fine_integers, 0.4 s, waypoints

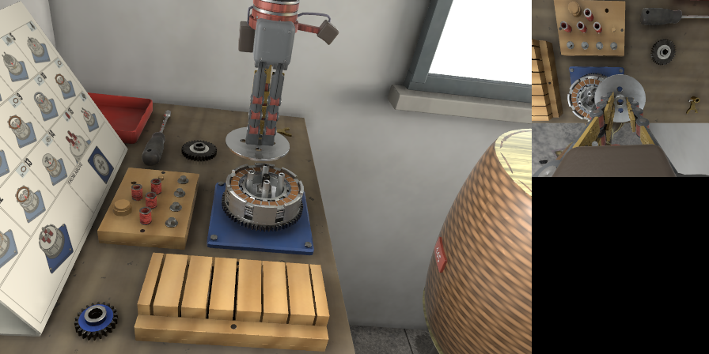R 531 -52 952, 1 -2 -100, 27 -96 2, 24. Base. Camera 432 552 1256, 11 -83 -55, -97 -20 12
53085,-5166,95240,30934,4316,85,2406,0,0,0

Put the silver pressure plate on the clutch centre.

50193,970,95304,31168,3451,17,1200,-4,-2,0
